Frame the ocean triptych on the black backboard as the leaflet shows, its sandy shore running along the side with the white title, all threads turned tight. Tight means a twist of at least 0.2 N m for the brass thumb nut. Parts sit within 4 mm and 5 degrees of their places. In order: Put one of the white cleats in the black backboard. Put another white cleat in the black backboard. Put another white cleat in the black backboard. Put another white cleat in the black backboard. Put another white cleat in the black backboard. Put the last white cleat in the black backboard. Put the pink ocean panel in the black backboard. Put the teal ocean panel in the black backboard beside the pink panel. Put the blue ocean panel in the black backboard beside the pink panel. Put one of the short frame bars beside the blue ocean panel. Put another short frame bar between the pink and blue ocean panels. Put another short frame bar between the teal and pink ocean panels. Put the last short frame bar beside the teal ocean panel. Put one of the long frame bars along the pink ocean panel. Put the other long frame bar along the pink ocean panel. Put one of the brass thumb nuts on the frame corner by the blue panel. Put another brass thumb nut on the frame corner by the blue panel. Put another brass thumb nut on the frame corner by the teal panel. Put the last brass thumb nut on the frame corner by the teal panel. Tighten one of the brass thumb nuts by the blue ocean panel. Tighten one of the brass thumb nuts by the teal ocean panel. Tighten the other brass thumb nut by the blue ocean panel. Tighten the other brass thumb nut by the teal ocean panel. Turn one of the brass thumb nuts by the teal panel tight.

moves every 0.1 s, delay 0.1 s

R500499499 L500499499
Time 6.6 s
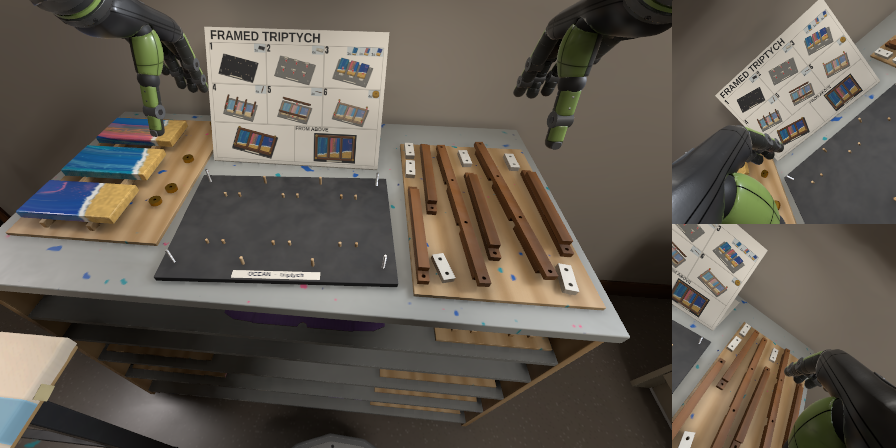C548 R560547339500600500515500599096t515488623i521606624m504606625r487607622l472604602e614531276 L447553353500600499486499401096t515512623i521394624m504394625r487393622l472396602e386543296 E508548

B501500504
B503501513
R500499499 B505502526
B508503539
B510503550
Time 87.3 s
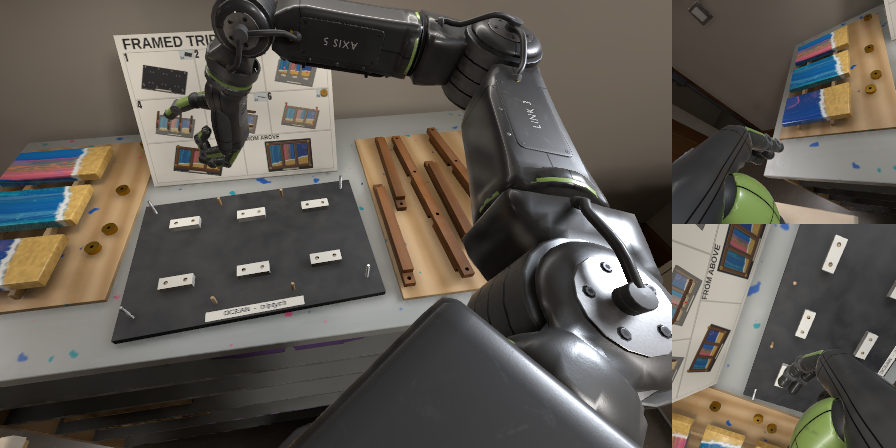C550 R442575362409541508541591499066t515506624i524587625m506587626r490540566l479539560e546544351 L379573266500600500566500425096t515512623i521394624m504394625r487393622l472396602e379550177 E459550

R512492493523468496500
R513494492523469495500
R514494492522470495500
R515495493522470494500
R516496494522470493500e511503498
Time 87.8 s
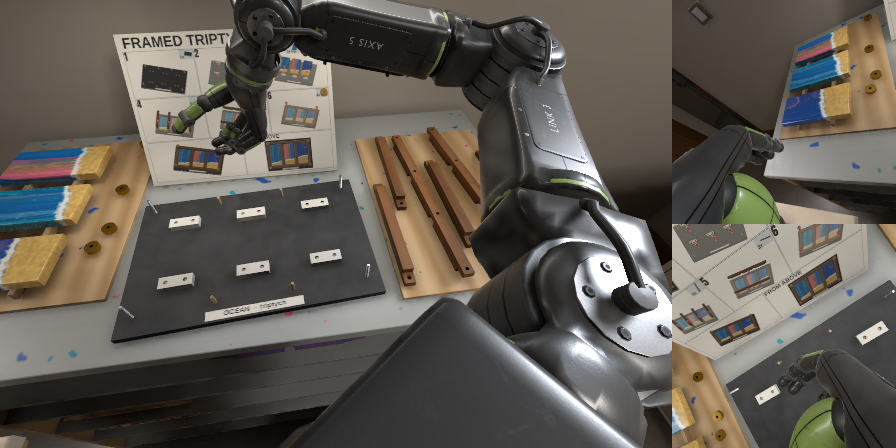C550 R449572357418553476531575559066t515506624i524587625m506587626r490540566l479539560e553545350 L379572266500600500566500425096t515512623i521394624m504394625r487393622l472396602e379551177 E459550

R517497494521471493500e509504498
R517498494520473492500e508502498
R517498496519474492500e509502498
R517498496519475492500e509503498
R517499497518476492500
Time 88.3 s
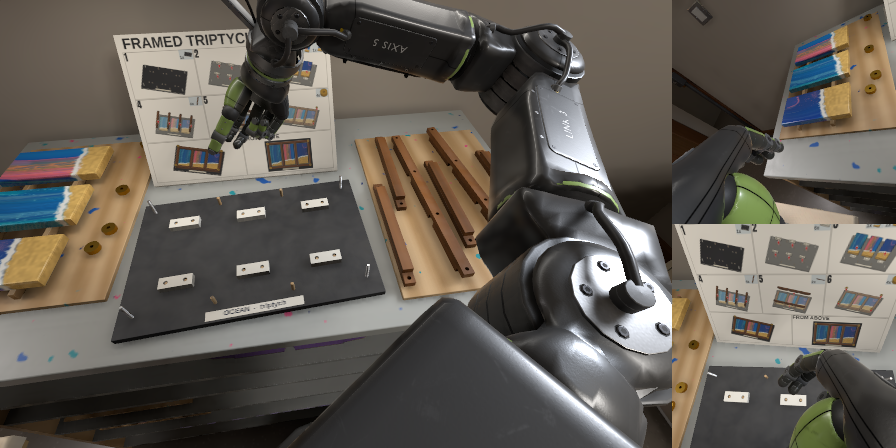C550 R459573354445575464500543590066t515506624i524587625m506587626r490540566l479539560e559547349 L379573266500600500566500425096t515512623i521394624m504394625r487393622l472396602e379551177 E459550

R517499497517477491500
R517499499517479491500
R516499499516480491500
R515499499514481491500e505502498
R514498500513483492500e505503498
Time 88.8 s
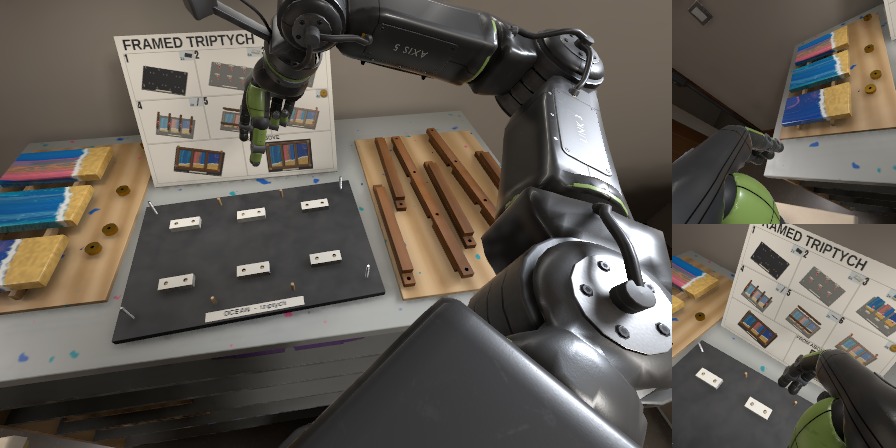C550 R469574354472593474467516593066t515506624i524587625m506587626r490540566l479539560e563547348 L379573266500600500566500425096t515512623i521394624m504394625r487393622l472396602e379551177 E459550

R513498500512485492500e505504499
R512498501511486493500
R511499501510488493500
R511499501509489494500
R509498501507491495500
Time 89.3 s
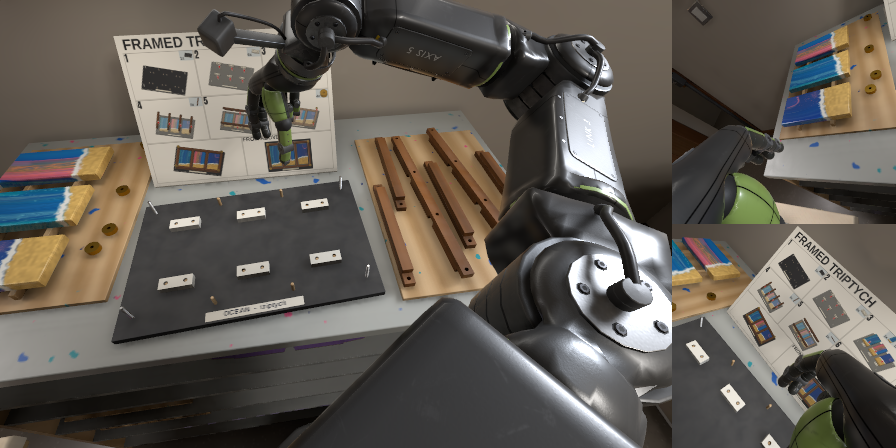C550 R476574355491599490444503583066t515506624i524587625m506587626r490540566l479539560e566548347 L379573266500600500566500425096t515512623i521394624m504394625r487393622l472396602e379551177 E459550

R508498500506492495500
R506498500505494496500
R505499500504495497500
R504499500503497498500
hold
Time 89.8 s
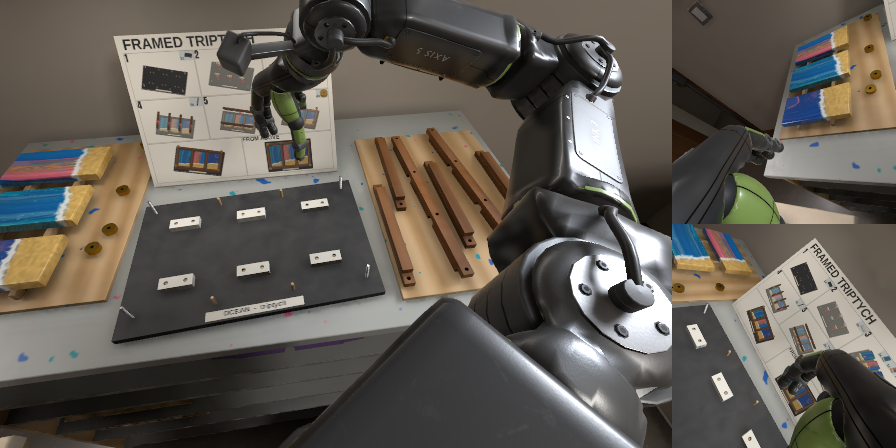C550 R480573356500600499434500576066t515506624i524587625m506587626r490540566l479539560e568548346 L379573266500600500566500425096t515512623i521394624m504394625r487393622l472396602e379551177 E459550

R501499499500499500500
hold
R501499499500500500500
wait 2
R500498499
hold
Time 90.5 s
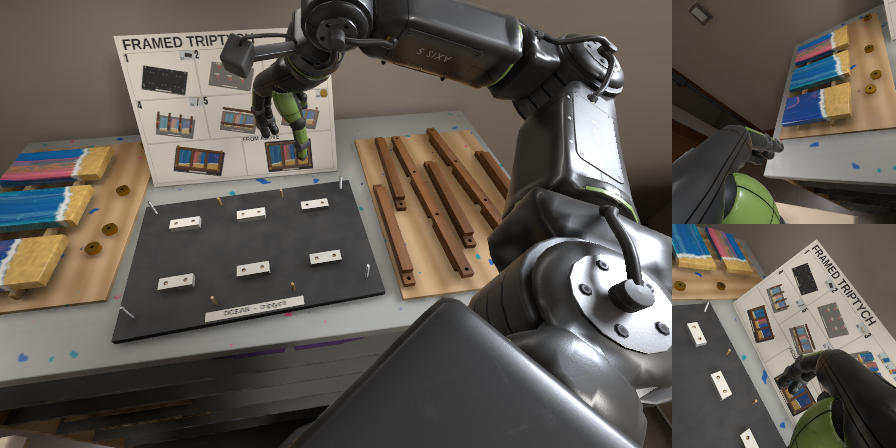C550 R480573356500600500434500575066t515506624i524587625m506587626r490540566l479539560e569548346 L379573266500600500566500425096t515512623i521394624m504394625r487393622l472396602e379551177 E459550

hold
hold
B500501498
B500502490
R500499499 B501504480
B502507469
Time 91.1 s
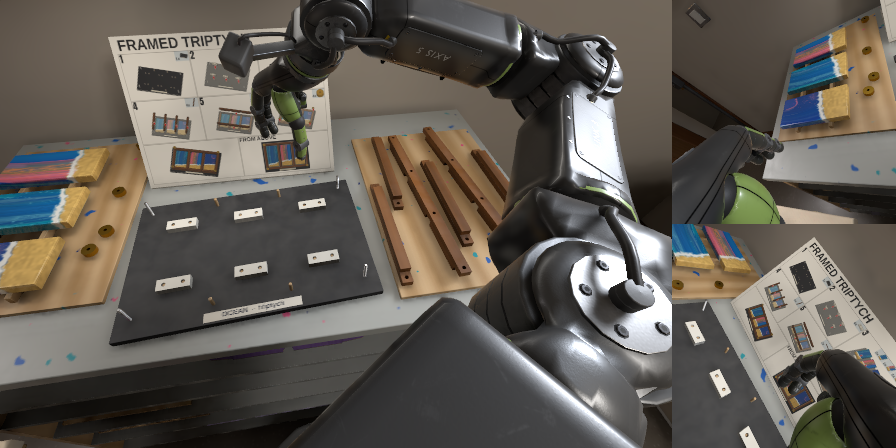C550 R480573356500600500434500575066t515506624i524587625m506587626r490540566l479539560e567548346 L379573266500600500566500425096t515512623i521394624m504394625r487393622l472396602e379551176 E459550

B502509459
B502511450
B503513442
B504514435
B504515430
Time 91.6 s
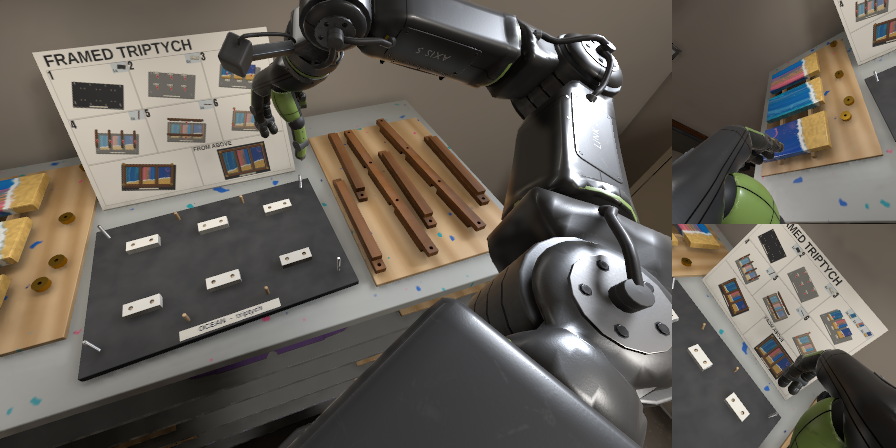C550 R480573356500600500434500575066t515506624i524587625m506587626r490540566l479539560e566548348 L379573266500600500566500425096t515512623i521394624m504394625r487393622l472396602e381551175 E459550

B504516425
B504517422
B504517422
B505517421
B505517424
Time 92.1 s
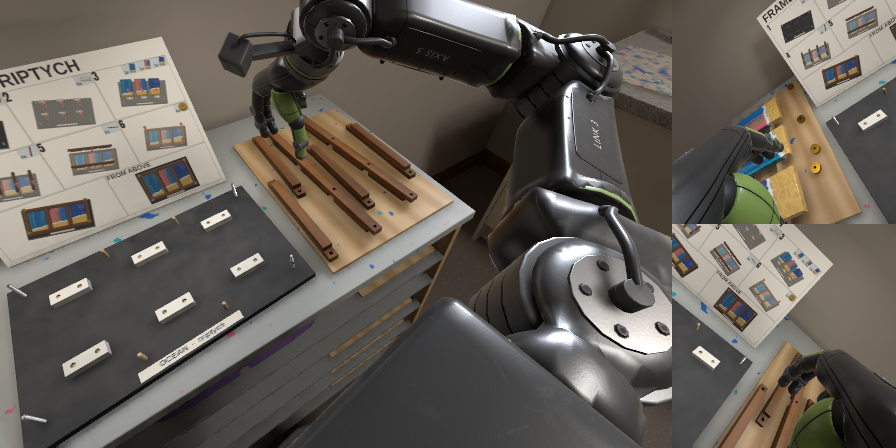C550 R480573356500600500434500575066t515506624i524587625m506587626r490540566l479539560e565548348 L379573266500600500566500425096t515512623i521394624m504394625r487393622l472396602e381551174 E459550

B504516427
B503515431
B503514437
B503512444
B503510453
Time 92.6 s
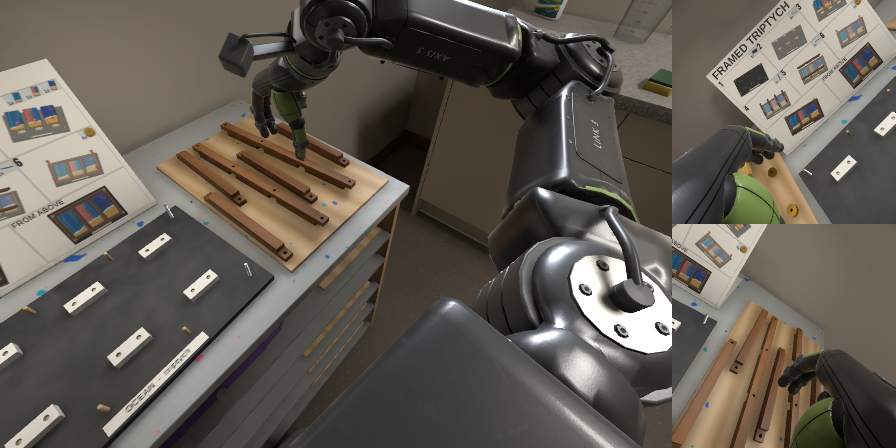C550 R480573356500600500434500575066t515506624i524587625m506587626r490540566l479539560e566548348 L379573266500600500566500425096t515512623i521394624m504394625r487393622l472396602e381551175 E459550

B502508462
B501506472
B501504482
hold
hold
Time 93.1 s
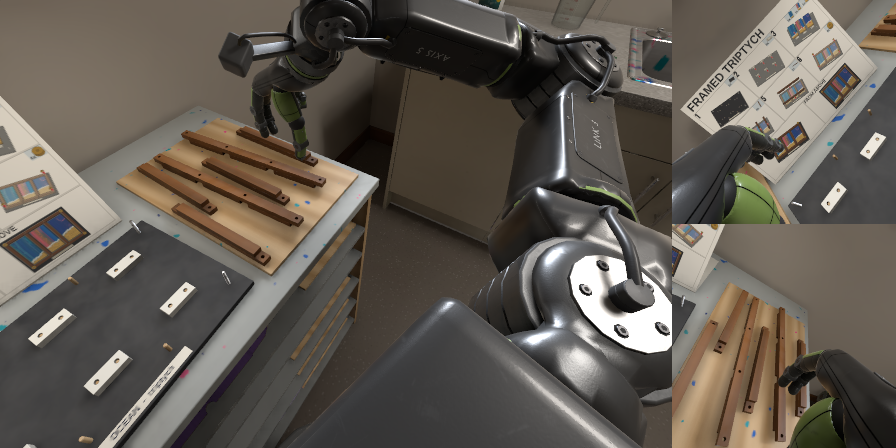C550 R480573356500600500434500575066t515506624i524587625m506587626r490540566l479539560e568548346 L379573266500600500566500425096t515512623i521394624m504394625r487393622l472396602e379551177 E459550

hold
hold
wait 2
E506500
E526500
E554500
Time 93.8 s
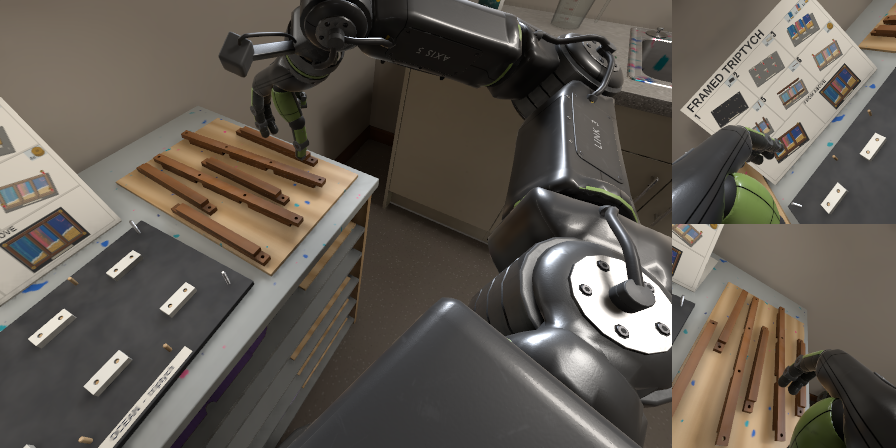C550 R480573356500600500434500575066t515506624i524587625m506587626r490540566l479539560e569548346 L379573267500600500566500425096t515512623i521394624m504394625r487393622l472396602e379551178 E459550

E587500
E615500
E637500
E650500
E653500
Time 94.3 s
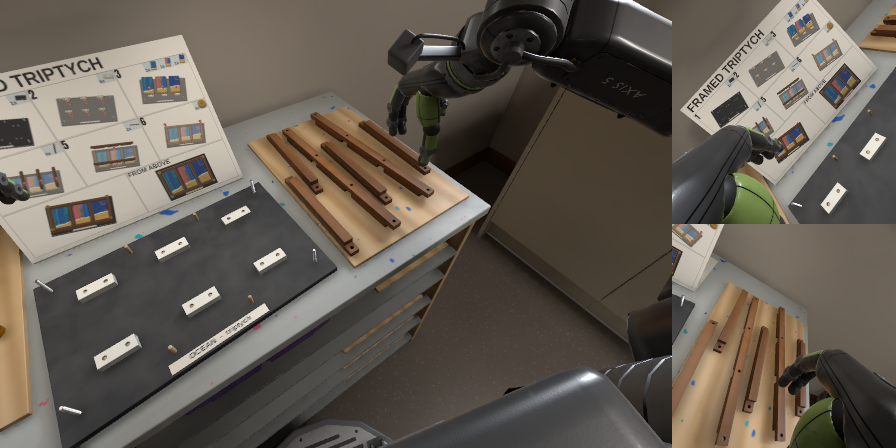C550 R538573351500600500476500597066t515506624i524587625m506587626r490540566l479539560e612548301 L407573318500600500525500403096t515512623i521394624m504394625r487393622l472396602e366551239 E486550

E646500
E629500
E604500
E572500
hold
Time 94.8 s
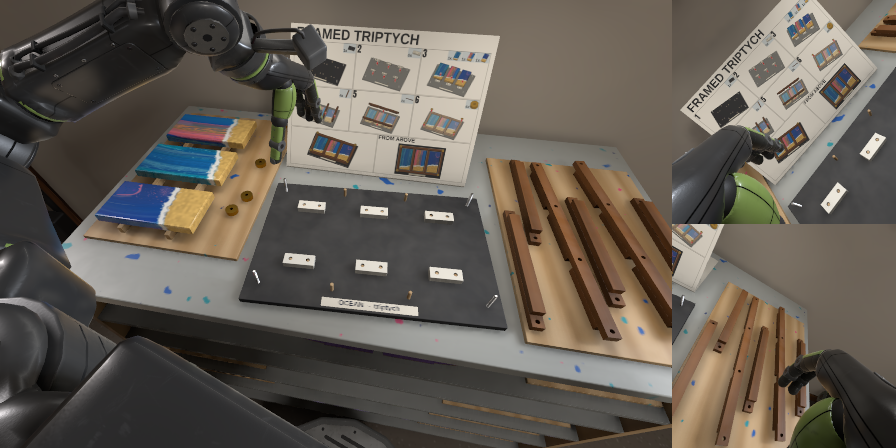C550 R608573292500600500549500587066t515506624i524587625m506587626r490540566l479539560e628548205 L490573358500600500451500413096t515512623i521394624m504394625r487393622l472396602e406551328 E529550

hold
hold
hold
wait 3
Li500499500
Lt500505498i500493497m500497498r500499500
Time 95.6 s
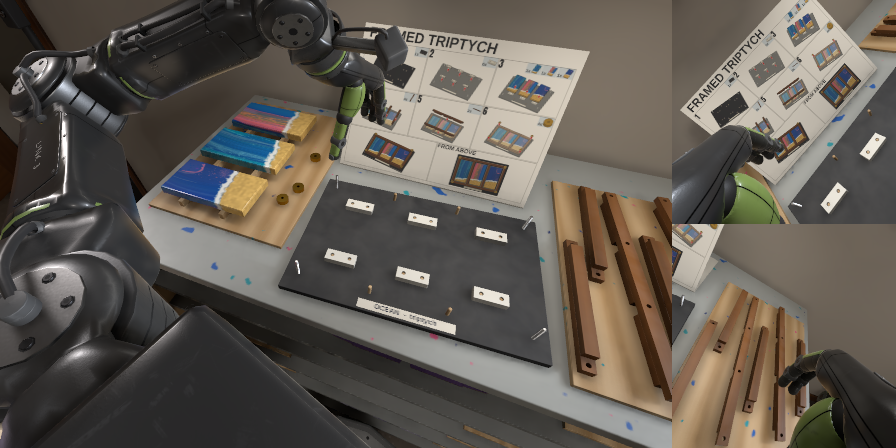C550 R615573277500600500560500580066t515506624i524587625m506587626r490540566l479539560e623548188 L507573358500600500440500420096t515512623i521394624m504394625r487393622l472396602e420551340 E537550

Lt500513493i500485492m500489494r500493496l500497498
Lt501519488i500480487m500483489r500487492l499491494
Lt500519487i500481486m500483488r500484489l498483486
Lt498512489r500484488l498482483
Lt499506494i500494493m500491493
